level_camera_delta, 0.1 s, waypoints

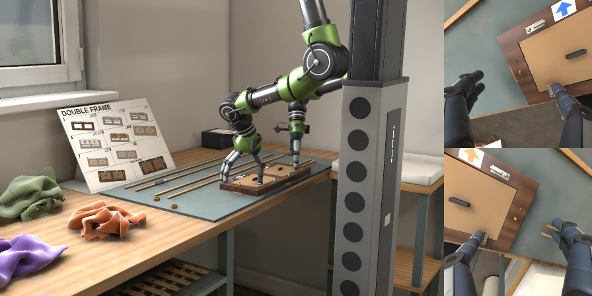R 276 452 1951, 1 99 17, 10 -17 98, 113, tips 0 -66 145, 12 64 147, -12 64 146. L 66 451 1659, -15 99 -7, 90 17 41, 113, tips 0 66 145, 12 -64 147, -12 -64 147. Base. Camera 508, 0 21 98, 100 0 0

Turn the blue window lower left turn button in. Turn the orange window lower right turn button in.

R499497500500499500499t500502501i500501500m500500500 L500497500500500500499t500499500i500499500m500499500 B500500500
